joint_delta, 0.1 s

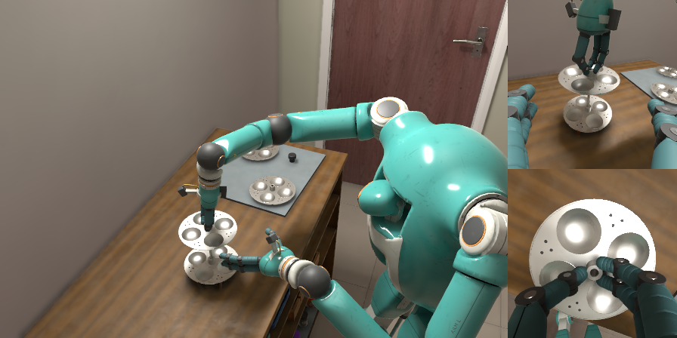R joints 80 40 -49 76 -112 102 -38, 577 -168 189, 11 -5 -99, -11 -99 4, 9, tips 0 -14 145, 12 13 146, -12 12 146. L joints 35 30 -26 116 -122 45 -102, 487 -24 220, 47 -85 -25, -87 -49 1, 126, tips 0 75 145, 12 -74 147, -12 -74 147. Torso joints 479. Base. Camera 627 840 1091, -15 -80 -58, -98 20 -3

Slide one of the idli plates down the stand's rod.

R497499498500498497500491t500511496i500492496m500492497 B500500500
